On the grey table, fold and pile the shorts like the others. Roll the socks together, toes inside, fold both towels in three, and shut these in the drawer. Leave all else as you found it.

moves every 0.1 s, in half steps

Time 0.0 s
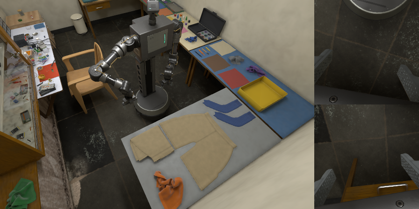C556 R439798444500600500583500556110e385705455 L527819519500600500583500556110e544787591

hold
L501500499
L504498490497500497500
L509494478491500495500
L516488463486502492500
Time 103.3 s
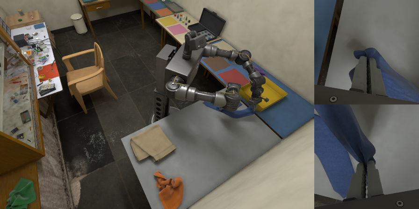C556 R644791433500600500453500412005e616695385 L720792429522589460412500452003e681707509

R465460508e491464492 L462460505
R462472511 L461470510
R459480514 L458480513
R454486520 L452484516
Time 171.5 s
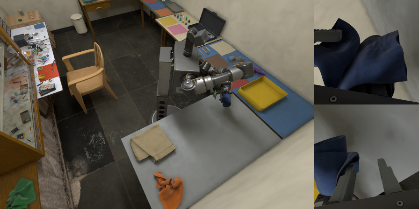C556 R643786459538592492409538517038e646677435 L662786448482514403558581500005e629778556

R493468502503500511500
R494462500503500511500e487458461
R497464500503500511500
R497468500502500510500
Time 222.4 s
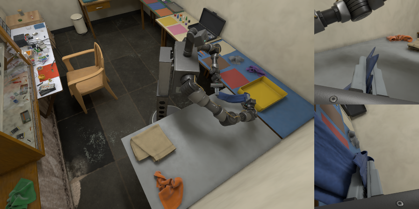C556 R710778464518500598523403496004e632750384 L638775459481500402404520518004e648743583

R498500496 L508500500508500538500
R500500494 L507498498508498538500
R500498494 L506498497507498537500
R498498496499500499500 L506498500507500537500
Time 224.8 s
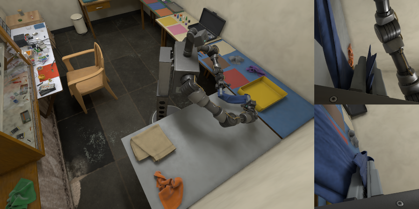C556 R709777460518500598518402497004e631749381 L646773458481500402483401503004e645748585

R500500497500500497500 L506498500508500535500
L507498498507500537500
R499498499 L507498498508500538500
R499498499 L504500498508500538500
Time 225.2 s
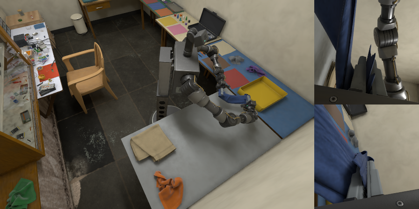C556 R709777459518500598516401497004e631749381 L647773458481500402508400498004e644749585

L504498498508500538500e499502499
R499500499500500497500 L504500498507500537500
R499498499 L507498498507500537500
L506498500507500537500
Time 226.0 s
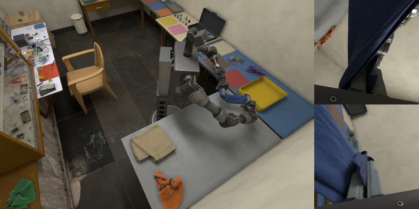C556 R708777458518500598515401497004e631749380 L650773457481500402557418489004e643752584

R500498497 L504498498508500538500
R500498497499500499500 L507498498510500536500
L507498498508500538500
L504498498507500537500
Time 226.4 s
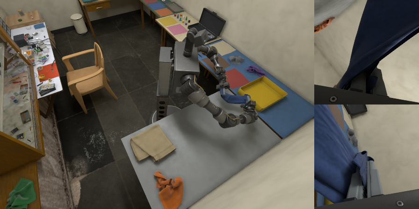C556 R708777458519500598514401497004e630749379 L651772457481500402576436485004e643752584

L503500500505500530500
L503498500505500521500
R500498500500500497500 L501498501503500511500
L500500500
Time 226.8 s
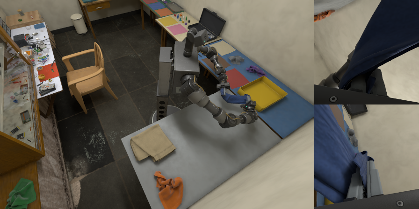C556 R708777458519500598514401497004e630749379 L652772457481500402585449484004e643753584

hold
R500500500500500500500
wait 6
L500498500500500508500
R499500499 L501498499503500517500
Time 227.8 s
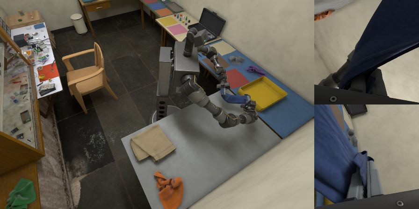C556 R708777458519500598513401497004e630749379 L652772457481500402586451484004e642753584

L503500500505500527500
R499498499 L504498498508500532500
R497498500500500497500 L504498498508500535500
L504498498507500537500
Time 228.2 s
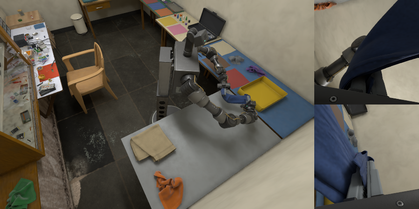C556 R708777458518500598512401497004e630749379 L653772457481500402594470482004e642754583

R499500499 L504498501508498538500
R499498499499500499500 L503500500508498538500
L504498498507500537500
R497498500500500497500 L504498498507500537500e500502497
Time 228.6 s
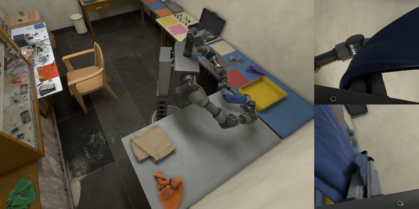C556 R707777458518500598511401498004e630749378 L653772456482500402598496482004e641756583

L504498498508500538500
R497500500 L503498500508500538500
R497498500499500499500 L503498500507500537500
L503498500507500537500
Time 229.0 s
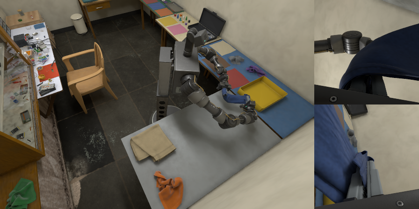C556 R707777458518500598511401498004e629749378 L654771456481500402596519482004e641757583

R497498500500500497500 L504500498507500537500
L504500498507500537500
R499500499500500497500 L504498498508500535500
R499498499 L503498500510500536500
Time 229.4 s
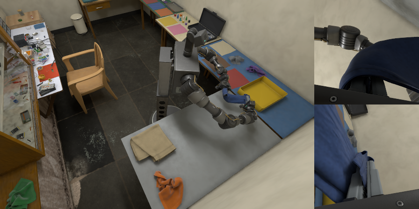C556 R706776458518500598509400498004e629749377 L655771456481500402588544483004e640758582

R497498500 L503498500508500538500
R497498500500500497500 L503498500508500538500e499502499
L501500499507500537500
R497498500 L504500498507500537500
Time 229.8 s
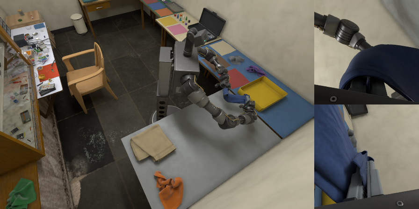C556 R706776458518500598508400498004e629749377 L656771456481500402572568486004e639759582

R497500500499500499500 L504500498507498537500
R497498500 L503498500508498535500
R499498501500502497500 L503498500507500537500
R499498501500502497500 L503498500507500537500
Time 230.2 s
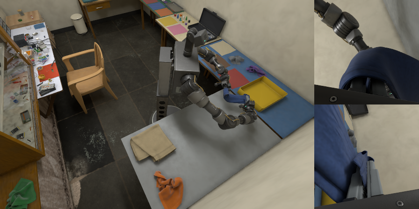C556 R705776458518500598507400499004e628749376 L657771456482500402553584490004e638761581

R497500500500500497500 L503500500508500538500
L503498500508500538500e501500499
R497500500500500497500 L503498500507500537500
L503498500507500537500
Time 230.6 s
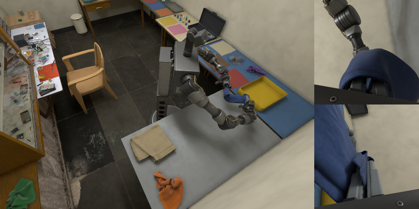C556 R705776458518500598506400499004e628750376 L658770456482500402529595495004e638761580

R497498500 L501500499507500537500
R497498500499500499500 L501498499507500537500
R496500502497500497500 L501498499507500537500
L503498500508500538500
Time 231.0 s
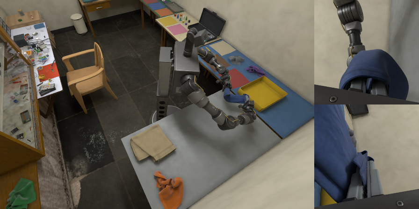C556 R704776458518500598505400499004e628750375 L658770456482500402504600499004e637763579

R499498501500500497500 L503500500508500538500
R497498500 L503500500508500535500
L503498500508500535500
R497500500500500497500 L503498500507500537500
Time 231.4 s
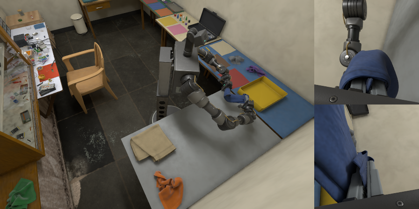C556 R704776458518500598504400499004e627750374 L659770456481501402479598505004e637764578

R496500502 L503498500508500538500
R496500502 L501500499508500538500e498502496
R497498500 L501498499507500537500
R497498500500502497500 L501498499507500537500
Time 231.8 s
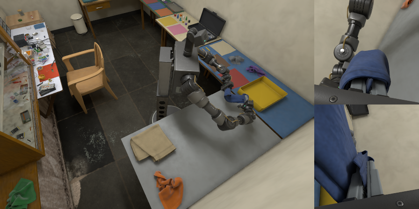C556 R703776458518500598503400499004e627750374 L660770455481500402454589509004e636765577

R496500502 L501500499507500537500e488518489
R496500502 L501500499508500538500e472544468
R497500500499500499500 L501498499508500535500e454568443
R497498500 L503498500508500535500e447572422
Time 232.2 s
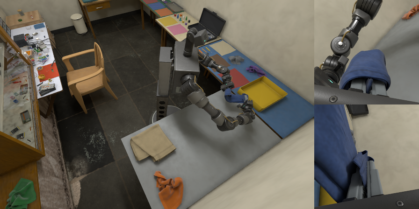C556 R702776459519500598501400500004e626750373 L660770455481500402434574513004e631773571

R497498500 L503498500505500530500e455554422
R497500500 L500500500504500523500e465536435
R497500500500500497500 L499502501503500511500
L499502501503500506500
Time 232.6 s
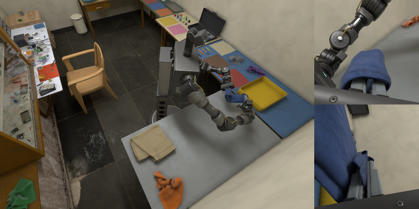C556 R702775459519500598501400500004e626750373 L660770455481500402423562515004e624781559

hold
R501500501500500500500
L499498499
hold
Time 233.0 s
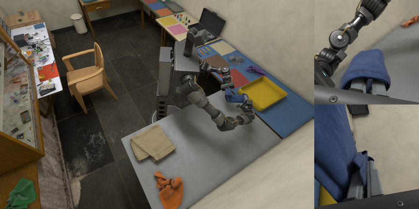C556 R702775459519500598501400500004e626750373 L660770455481500402422561515004e625781559

hold
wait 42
R499486499500500497500
R499470499498500493500
R497452497498500490500
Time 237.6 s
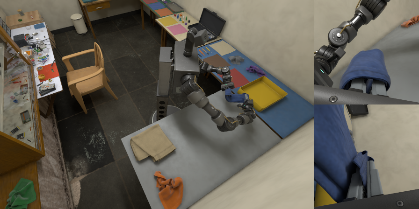C556 R702773458519500598499400500004e625749372 L660770455481500402422561515004e625781559

R493442499497500489500
R491438497498500487500e495470470
R487434499498500487500
R479438502497500489500
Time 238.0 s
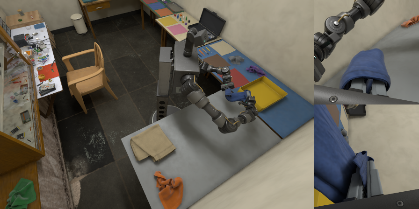C556 R699759458519500598490401502004e624744366 L660770455481500402422561515004e625781559

R473438505498500490500
R466444507498500490500
R462446508500500489500
R458448510498500487500
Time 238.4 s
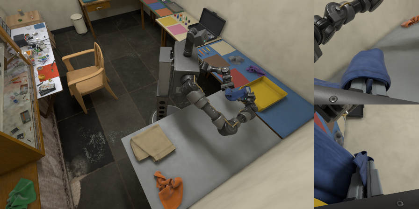C556 R692748460519500598483402503004e621740360 L660770455481500402422561515004e625781559

R455452510498500487500
R452456510497500489500
R448462512498498490500
R444468510498498487500e478484474
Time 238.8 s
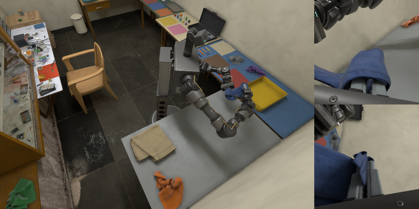C556 R683740462519500598476403505004e617738355 L660770455481500402422561515004e625781559

R441472513498500487500
R438476513498500487500
R435482513498500487500
R437492512497500486500
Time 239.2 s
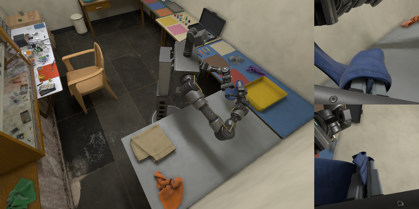C556 R670735464519500598467406507004e612736350 L660770455481500402422561515004e625781559

R437500512498500484500
R435506513497498483500
R438510513497498483500
R438514513495500482500
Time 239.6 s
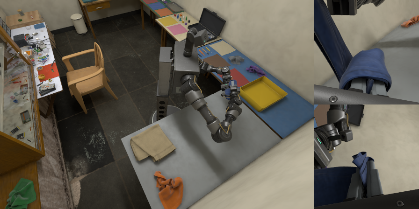C556 R657737466519500598456410509004e607737347 L660770455481500402422561515004e625781559

R440520512497500480500e476508488
R442530512497498480500
R445536512498498479500
R449542510495500479500
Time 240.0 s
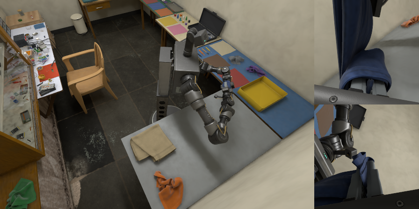C556 R646743468518500598444418510004e602740345 L660770455481500402422561515004e625781559

R455544510495500479500
R461550510495500479500
R466556507496500477500
R473560505495500476500
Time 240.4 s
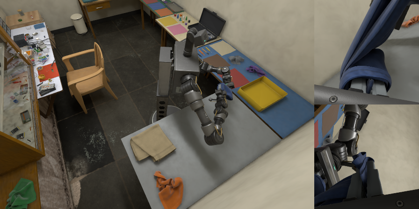C556 R638754470519500598432428513004e597746345 L660770455481500402422561515004e625781559

R479560505494500475500
R486550503495500479500
R493538502497500483500
R497522500
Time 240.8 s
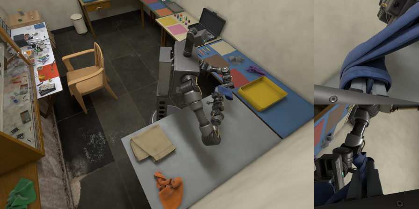C556 R636762470519500598424437515004e593751346 L660770455481500402422561515004e625781559

R499508501498500496500
hold
hold
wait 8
R500510500500500494500
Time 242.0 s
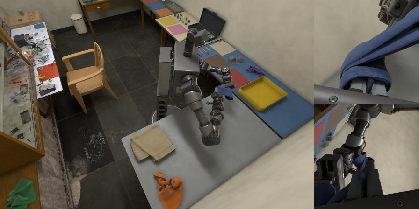C556 R636763470519500598423438515004e593752346 L660770455481500402422561515004e625781559

R500522500498500490500
R503536500498498484500
R506544500497498480500e503512508
R510550498495500476500
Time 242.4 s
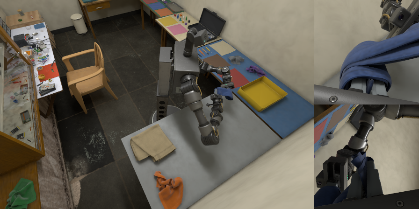C556 R636768470518500598418445515004e593754348 L660770455481500402422561515004e625781559

R513550498495502476500
R517548497495500476500
R524546495494500478500
R531542493494500475500
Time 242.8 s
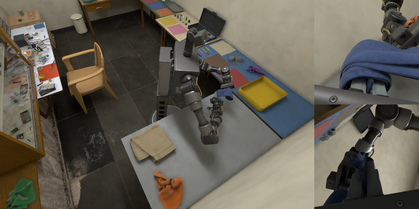C556 R639778470518499598410460516004e594757350 L660770455481500402422561515004e625781559

R534538493492500473500
R539532493493500472500
R542528493493500472500
R544522492495500470500
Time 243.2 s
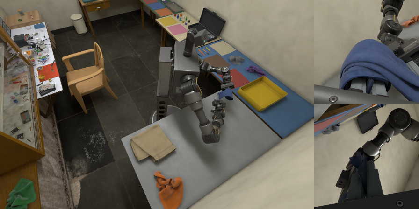C556 R647786468518500598404480518004e597759353 L660770455481500402422561515004e625781559

R545516490493502469500
R539508490495502473500
R530504495495500482500
R516502498498500490500
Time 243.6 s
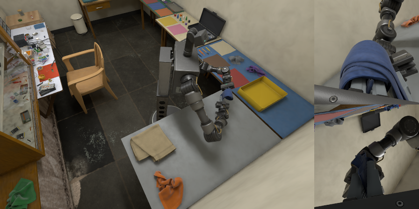C556 R655789467518500598402498518004e601759356 L660770455481500402422561515004e625781559

hold
hold
hold
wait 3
R495500485499500499529
